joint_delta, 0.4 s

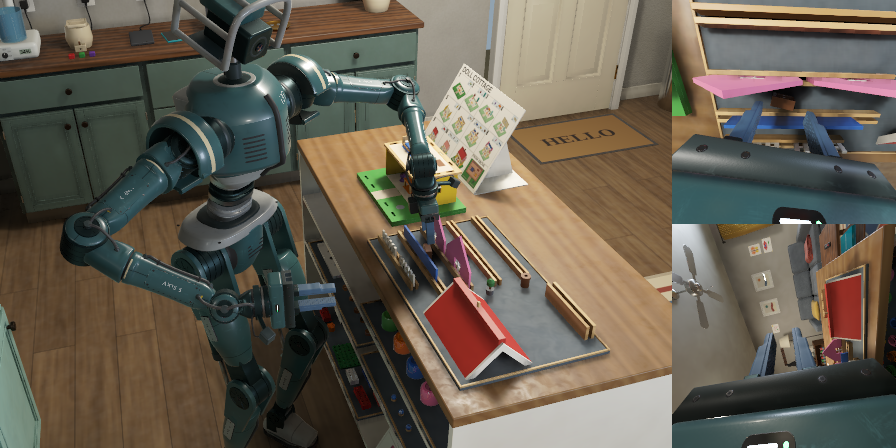R joints 39 84 -68 109 43 29 -61, 489 -287 275, 74 68 -1, -1 0 -100, 24. L joints 65 58 -88 109 -115 77 94, 421 277 87, 8 7 -99, 64 -77 0, 58. Torso joints 470. Base. Camera 1191 -1266 1213, -48 69 -54, 83 56 -2

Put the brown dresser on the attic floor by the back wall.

L494498498491495490491494 B500500500
